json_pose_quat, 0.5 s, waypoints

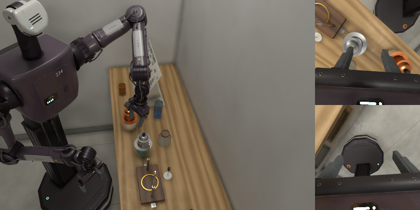R 364 -90 101, 0 0 -100, 0 -100 0, 110. L 378 232 239, -3 -21 -98, -98 21 -1, 62. Base. Camera 868 -423 1211, -34 61 -72, 84 55 6
{"right": {"position": [0.364, -0.090, 0.101], "rotation": [0.001, 1.000, 0.000, -0.001], "gripper": 0.110}, "left": {"position": [0.378, 0.232, 0.239], "rotation": [0.079, 0.626, -0.772, 0.072], "gripper": 0.062}, "base": [0.000, 0.000, 0.000]}

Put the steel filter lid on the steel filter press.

{"right": {"position": [0.365, -0.091, 0.101], "rotation": [0.000, 1.000, 0.000, 0.000]}, "left": {"position": [0.351, 0.231, 0.253], "rotation": [0.083, 0.627, -0.772, 0.067], "gripper": 0.070}, "base": [0.000, 0.000, -0.001]}
